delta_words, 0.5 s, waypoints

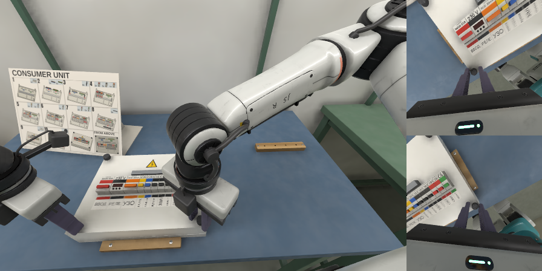R -8 391 151, 0 100 0, 80 0 -60, 27. L -299 391 140, 0 100 0, 92 0 -39, 27. Base. Camera 474, 0 67 75, 100 0 0

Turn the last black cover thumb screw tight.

R right 0 ccw 62 L up 1 ccw 59 open 1 B500500500
